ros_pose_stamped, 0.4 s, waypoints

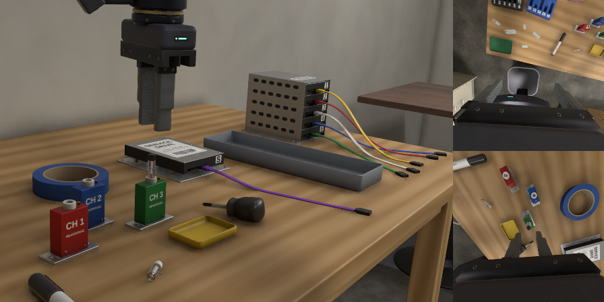R 614 -453 143, 0 0 -100, 89 -45 0, 30. L 444 -45 357, 0 0 -100, 0 -100 0, 110. Camera 191 182 308, 43 -86 -26, -89 -46 6
right_pose: {position: {x: 0.6137, y: -0.4535, z: 0.1430}, orientation: {x: -0.853, y: -0.522, z: 0.002, w: 0.000}}
right_gripper: {position: 0.0304}
left_pose: {position: {x: 0.4435, y: -0.0455, z: 0.3573}, orientation: {x: -1.000, y: 0.000, z: 0.001, w: 0.001}}
left_gripper: {position: 0.1100}

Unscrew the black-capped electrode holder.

right_pose: {position: {x: 0.6151, y: -0.4518, z: 0.1102}, orientation: {x: -0.989, y: -0.150, z: 0.002, w: 0.003}}
right_gripper: {position: 0.0208}
left_pose: {position: {x: 0.4435, y: -0.0455, z: 0.3573}, orientation: {x: -1.000, y: 0.000, z: 0.000, w: 0.000}}
